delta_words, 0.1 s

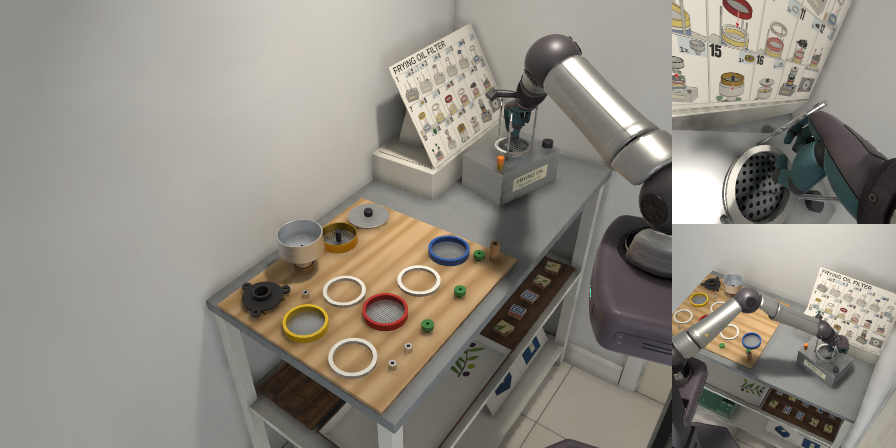R 435 779 1441, 0 100 0, 0 0 100, 9, tips 17 30 106, 18 64 107, 7 44 74, -10 40 66, -22 39 59. Base. Camera 1769, -5 59 81, 100 8 0

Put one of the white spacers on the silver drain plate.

R up 60 tipaway 0 close 1t500500500i500500500m500500499r500500500l500500499 B500500500
